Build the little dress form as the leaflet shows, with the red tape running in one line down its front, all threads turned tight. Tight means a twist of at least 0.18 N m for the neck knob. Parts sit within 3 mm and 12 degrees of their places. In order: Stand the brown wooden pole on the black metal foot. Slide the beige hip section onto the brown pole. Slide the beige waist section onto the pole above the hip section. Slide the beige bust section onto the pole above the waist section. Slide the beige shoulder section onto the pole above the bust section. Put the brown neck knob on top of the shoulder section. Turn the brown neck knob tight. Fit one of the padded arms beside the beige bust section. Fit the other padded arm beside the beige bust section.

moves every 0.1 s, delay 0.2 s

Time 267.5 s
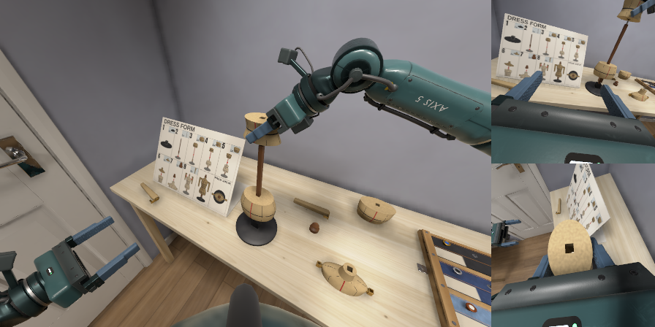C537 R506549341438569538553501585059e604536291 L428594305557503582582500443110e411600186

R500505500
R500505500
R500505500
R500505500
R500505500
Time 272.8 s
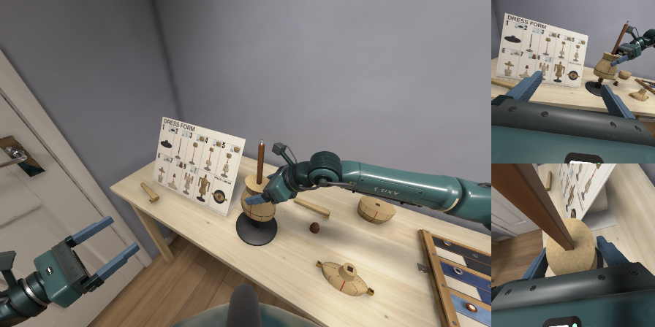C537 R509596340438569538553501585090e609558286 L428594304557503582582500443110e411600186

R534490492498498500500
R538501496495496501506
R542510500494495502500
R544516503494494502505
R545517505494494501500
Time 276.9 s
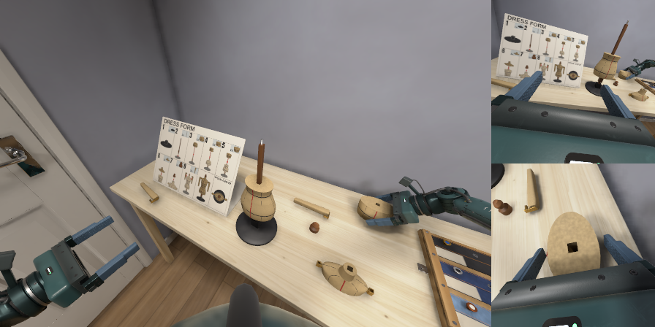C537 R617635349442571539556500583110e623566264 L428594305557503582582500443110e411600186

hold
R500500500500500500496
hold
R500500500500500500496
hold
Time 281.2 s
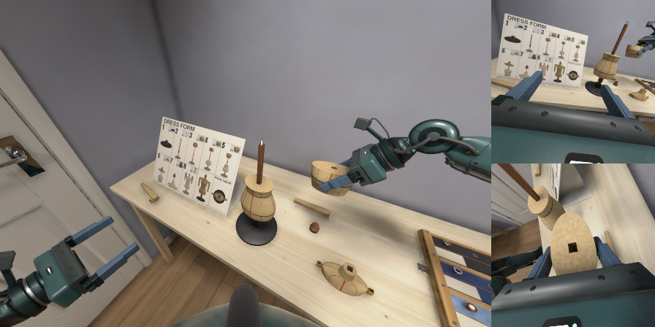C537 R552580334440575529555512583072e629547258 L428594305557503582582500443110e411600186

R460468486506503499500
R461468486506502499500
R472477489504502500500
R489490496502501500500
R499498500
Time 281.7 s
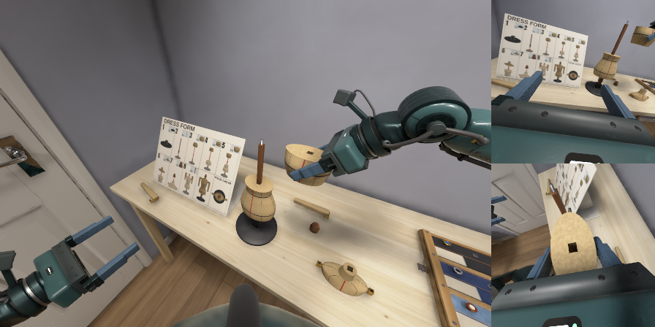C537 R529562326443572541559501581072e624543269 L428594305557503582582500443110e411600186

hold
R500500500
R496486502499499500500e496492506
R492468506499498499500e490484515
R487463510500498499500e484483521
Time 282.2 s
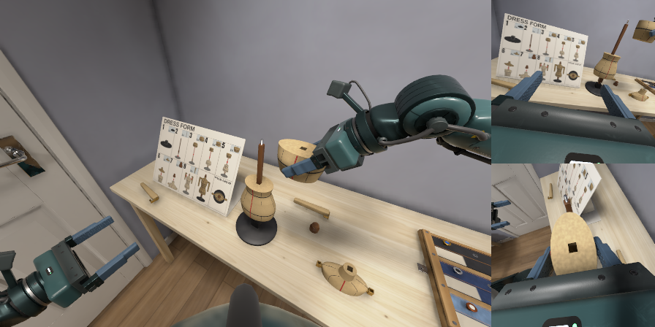C537 R526559325443571542560500580072e622542271 L428594305557503582582500443110e411600186

R483469513500498499500e481484523
R477481517
R472493521
R469501523
R469502524
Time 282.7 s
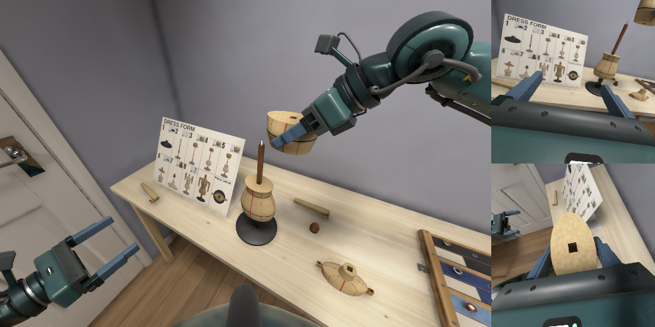C537 R518544331443572539557500582072e613534282 L428594305557503582582500443110e411600186

R478501517
R491500507
hold
hold
hold
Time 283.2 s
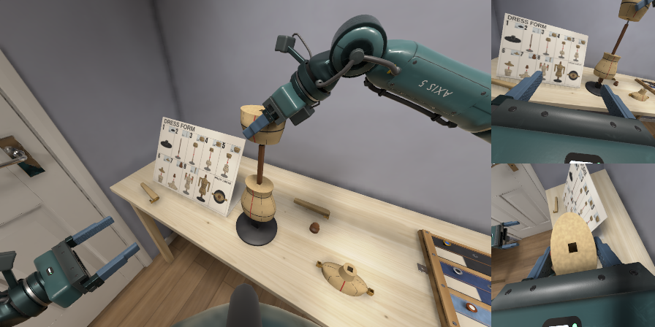C537 R506545340443572539557500582072e602532292 L428594304557503582582500443110e411600186

hold
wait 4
R501502499
R501504499
R501505500
R500505500
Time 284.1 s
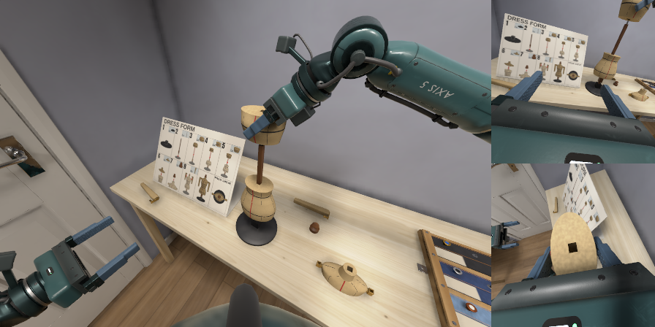C537 R506546340443572540557500582072e602533292 L428594305557503582582500443110e411600186

R500505500
R500505500
R500505500
R500504499
R500504499
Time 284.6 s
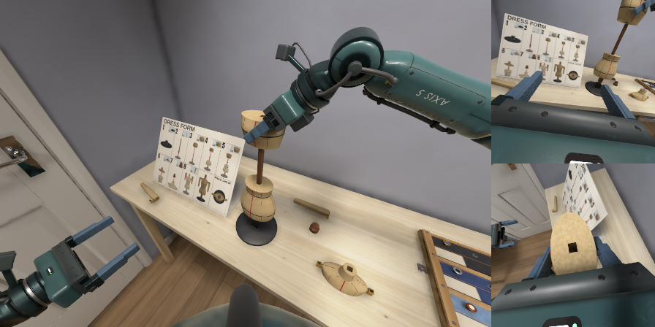C537 R507548340443572540557500582072e603534292 L428594305557503582582500443110e411600186

R500505500
R500505500
R500505500
R500506500
R500508500499499500506
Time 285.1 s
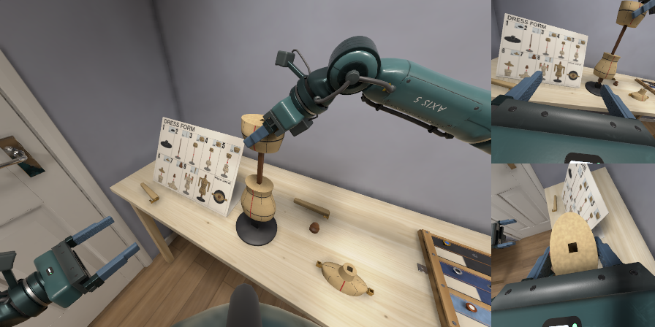C537 R507551340443571540557500582074e604535292 L428594305557503582582500443110e411600186

R500505500500499500506
R500504500500500500506
R500502500500500500506
R500500500500500500506
R500499500500500500506
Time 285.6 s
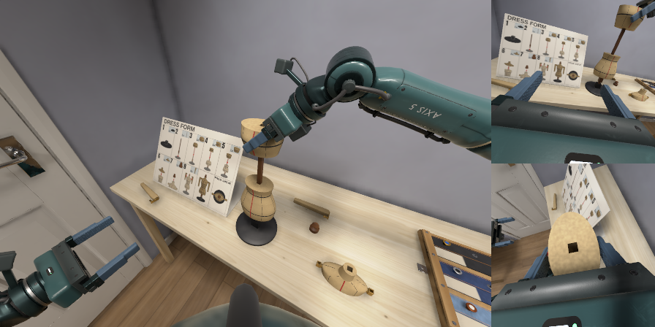C537 R506554340443572539557500582081e604537292 L428594305557503582582500443110e411600186

hold
R500500499500500500506
hold
hold
R500519500
R500538500500500501506
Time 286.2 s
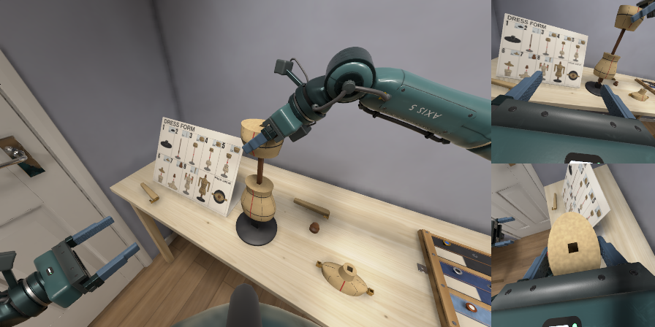C537 R506554340443572539557500582083e604537292 L428594305557503582582500443110e411600186

R500546500e506519496
R500543499
R500538499
R500532499
R500523500
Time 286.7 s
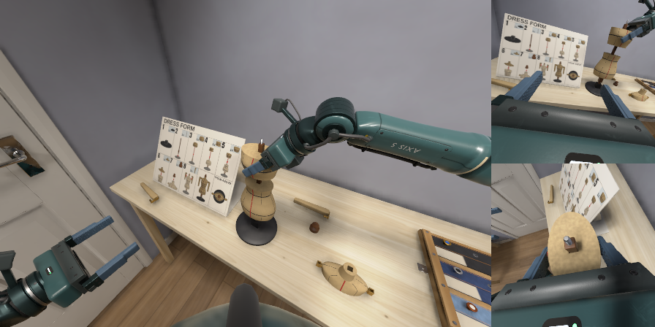C537 R506574340442572539557501582083e606544290 L428594305557503582582500443110e411600186

R500514500
R500506500
hold
hold
hold
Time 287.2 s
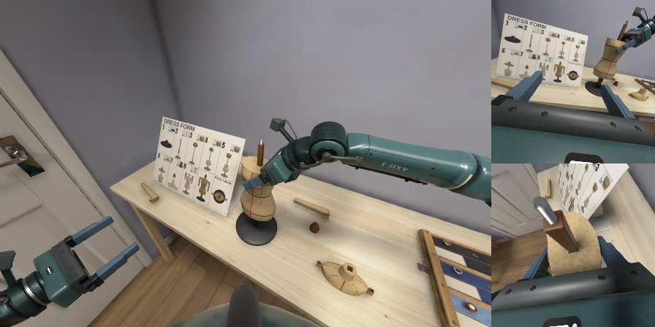C537 R506582340442571539557501582083e607550290 L428594305557503582582500443110e411600186

hold
R500501500500500500512
hold
R500500500
hold
R502497499501500500507 L504500500499501500492
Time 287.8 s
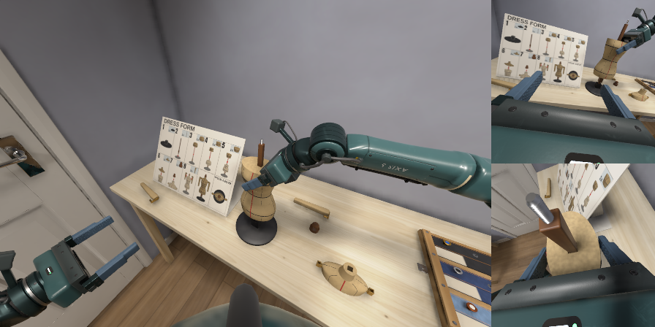C537 R506583340442572539557501582095e607550290 L428594305557503582582500443110e411600186

R510487494 L524503499497506502500
R519476487500500500507 L545506497494512504487
R523471483 L555507496492515505500
R520470480 L556507496492516506492
R514468476500500499500 L556507496492516506500
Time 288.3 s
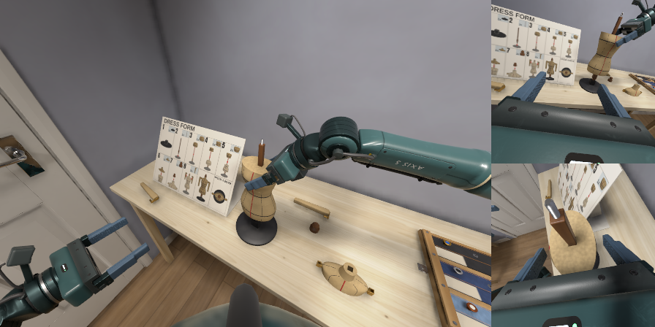C537 R511577337442571540557500582109e611548286 L438595304564509576577500436094e406598187

R509467472e510482487 L556507496492516505492
R504466468e507480489 L556507495492516505500e482510549
R502468468 L555507495492516506492e495519553
R501480480 L554508495491516506500e508525555
R500493493 L554508496491515506495
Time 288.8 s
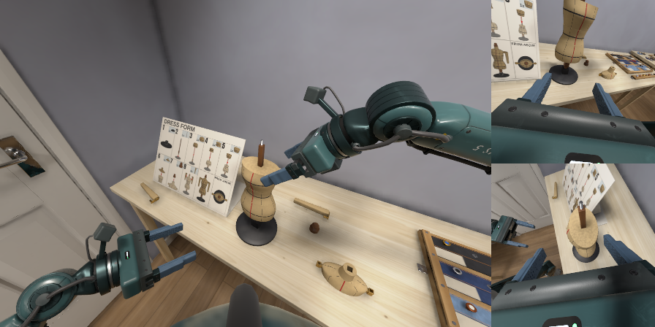C537 R517560323442571540557500582109e618539278 L468599302582525552555495416079e391598206

L554509497493514506500
L554510496496514507500
L554510496498512508500
L553511497500510509500
L553511498501509510500
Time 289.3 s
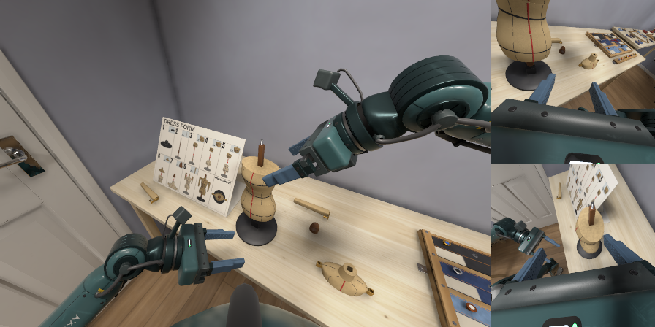C537 R517555318442571540557500582109e618536277 L498604299588541525531489406066e402611234

L552512497502509510500
L553512497502510510500e549505533
L551512497502509510500e549501530
L552512497502509510500e548496528
L551513497501509509500e547491526
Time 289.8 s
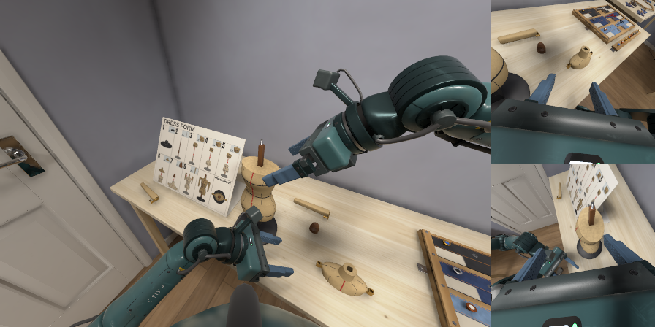C537 R517555318442571540557500582109e618536277 L526610297582556510515495401066e426617255

L551513498501509509500e547488524
L547511498501508509500e545486520
L529506498501505506500
hold
L500500500
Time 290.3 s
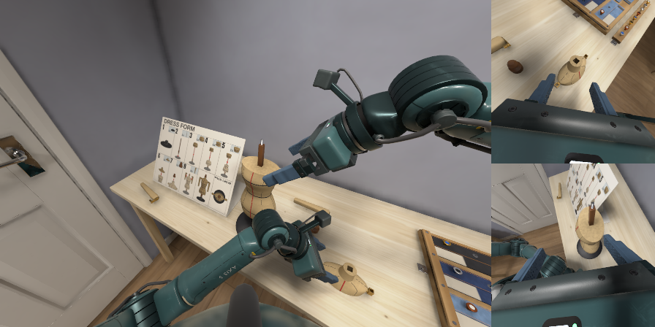C537 R517554318442571540557500582109e618536277 L554617296572570499499499400066e452612268

L500500500500500499500
hold
L501501500
L509507500
L518513500
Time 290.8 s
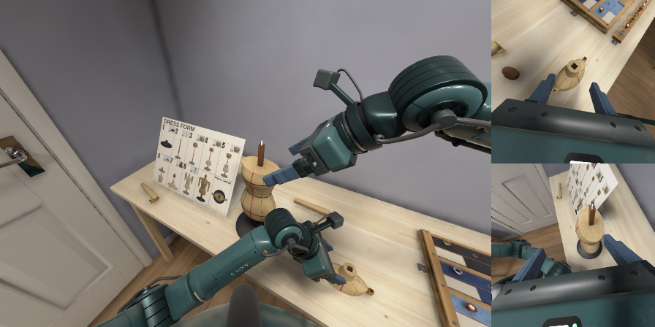C537 R517555318442571540557500582109e618536277 L556618295571571499498500400066e454611269

L522517499
L521519500e509494506
L519518500e507494507
L516516500e508496502
L513512499e507498501
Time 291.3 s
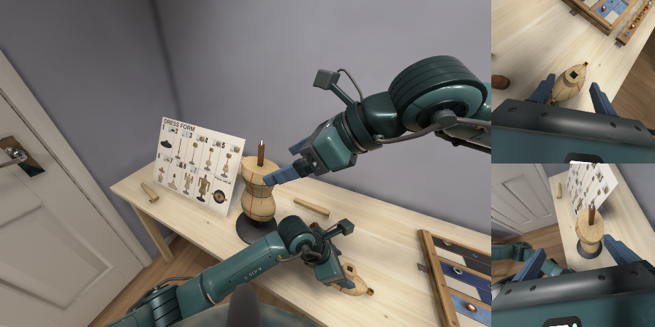C537 R517555318442571540557500582109e618536277 L565625295571571498498500400066e459609270

L508509500e503497503
hold
L501501500
hold
L500500500500500500496
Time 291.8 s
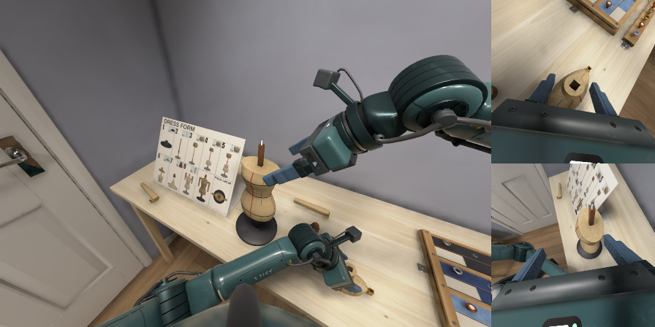C537 R517554318442571540557500582109e618536277 L571631295571571499498500400066e462608271

hold
hold
L500500500500500500496
hold
L500500500500500500496
hold
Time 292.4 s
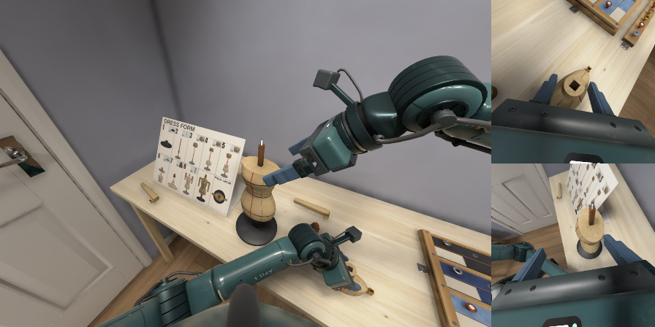C537 R517555318442571540557500582109e618536277 L571631295571571499498500400058e462608271

L500500500500500500496
hold
L500500500500500500496
hold
L500500500500500500496
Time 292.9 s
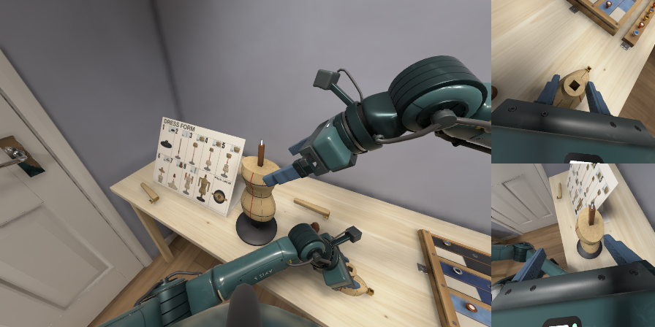C537 R517555318442571540557500582109e618536277 L571631295571571499498500400050e462608271

hold
L500500500500500500496
hold
L500500500500500500496
hold
L500501500500500500496
hold
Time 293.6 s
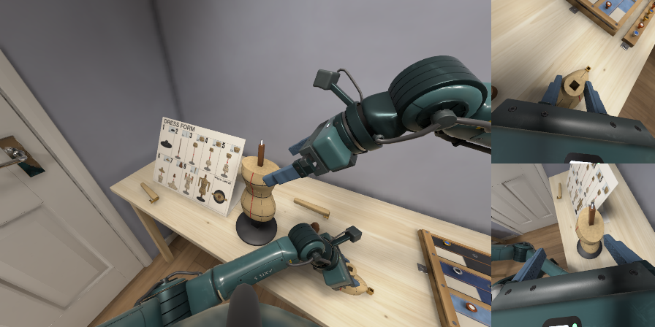C537 R517555318442571540557500582109e618536277 L571630295571571499498500400041e462608271

hold
L500500500500500500496
R503500500 L500499500
R519500501 L500489500
R537500501 L500479500500500500496e499492512
R546500500 L501473500500500500496e498488518
R542500500 L500476501e500489515
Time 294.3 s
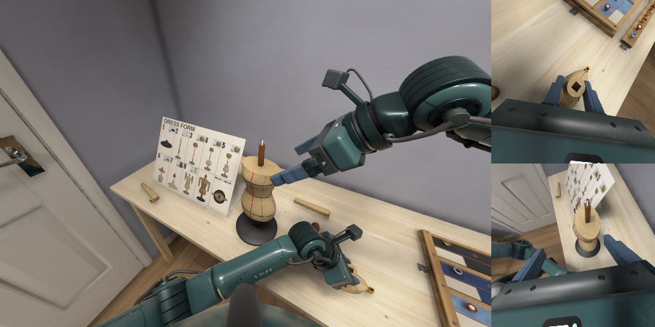C537 R523555318442571540557500582109e621537274 L571627295571570498498500400035e462607271

R524500501 L500486500500500500496
hold
L500500500500500500496
R500500500
L500500500500500500496
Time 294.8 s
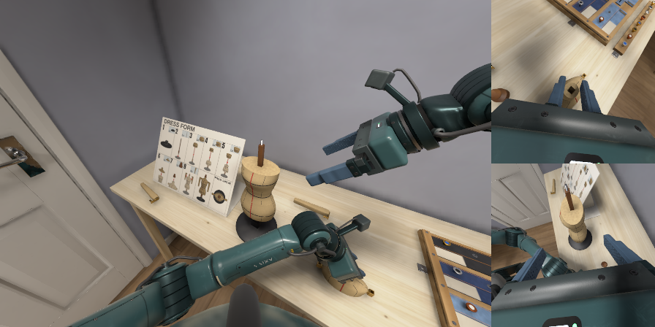C537 R537555318442571540557500582109e628540259 L571620295571571499498500400024e462603277

hold
L500500500500500500496
hold
L500500500500500500496
hold
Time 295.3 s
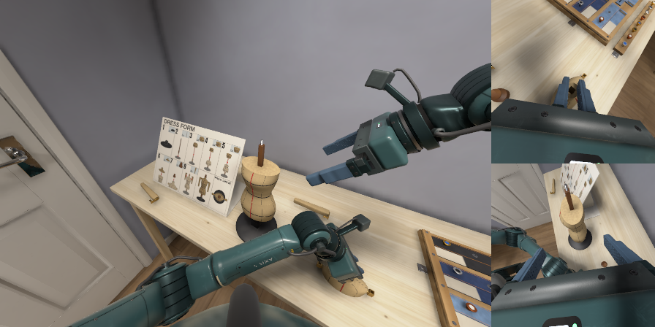C537 R537555318442571540557500582109e628540259 L571620295571571499498500400016e462603277

L500500500500500500497
hold
L500500500500500500497
hold
L500500500500500500540
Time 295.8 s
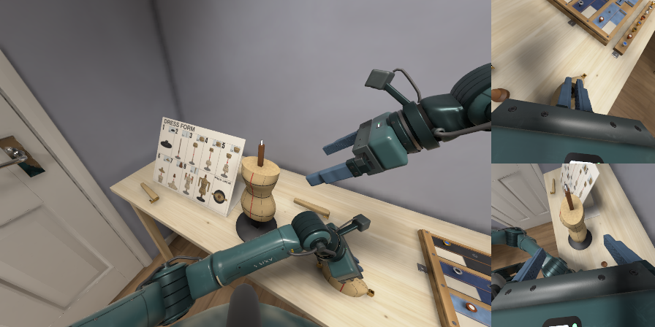C537 R537555318442571540557500582109e628540259 L571620295571571499498500400004e462603277

L500500500500500500540
L500500500500500500540
L500500500500500500540
L500500500500500500540
L500500500500500500537
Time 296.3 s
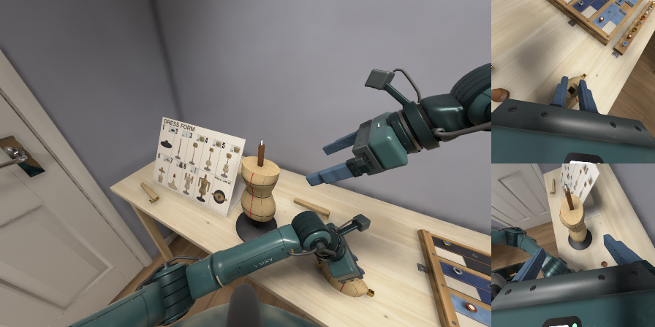C537 R537555318442571540557500582109e628540259 L571620295571571498498500400025e462603277

hold
hold
hold
hold
hold
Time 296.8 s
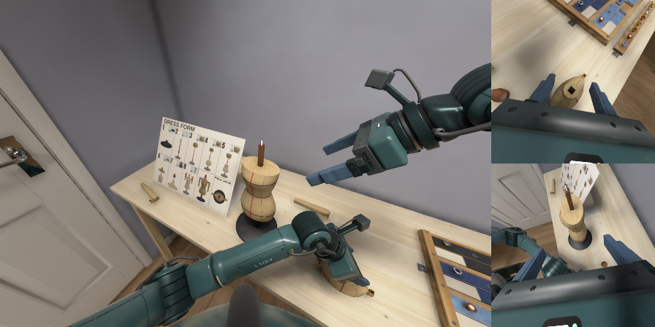C537 R537555318442571540557500582109e628540259 L571620295571571498498500400066e462603277

hold
L499509499500501500500
L499518499500502500500
L499521499
L499518499500501500500
L499513499
L499510500
